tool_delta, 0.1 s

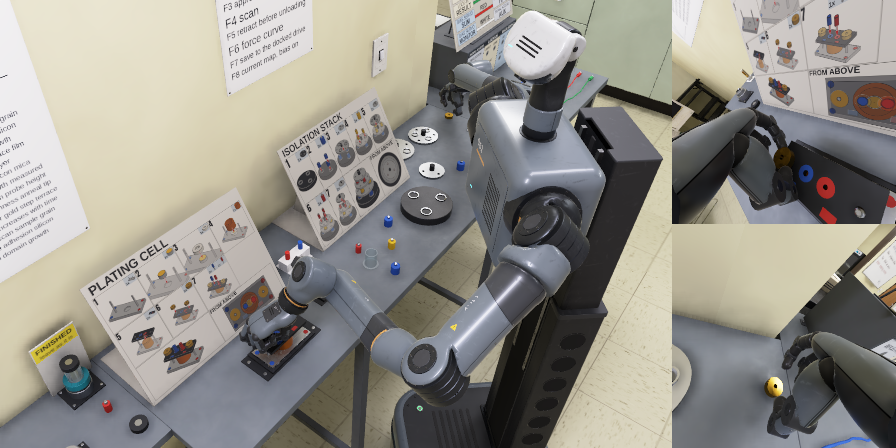R 404 1131 1868, 0 100 0, -33 0 94, 24, tips 17 19 108, 26 74 109, 6 44 75, -13 40 67. L -149 1109 845, 0 100 -1, 93 0 36, 11, tips 17 -26 107, 26 -64 109, 6 -44 67, -13 -40 59. Base. Camera 1167, 0 67 75, 100 0 0

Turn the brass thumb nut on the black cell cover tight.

R500500500500500500499t500500500i500500500m500500499r500500499 L501498500500501546489t500493497i499510495m500500497r500500499
